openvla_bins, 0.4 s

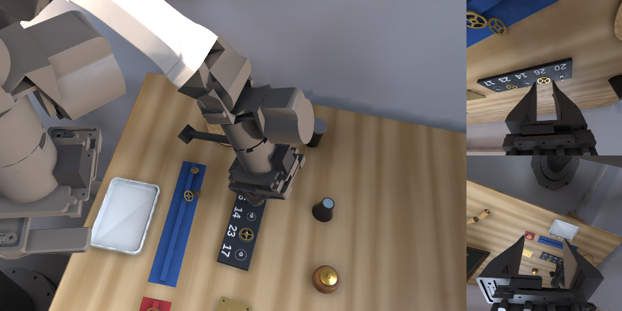R -227 66 426, -6 54 84, -8 -84 53, 75. L 38 63 692, 37 66 65, 43 -74 51, 31. Camera 633, 9 -55 -83

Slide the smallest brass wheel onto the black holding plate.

128 128 128 128 128 128 255 119 111 114 119 154 161 105
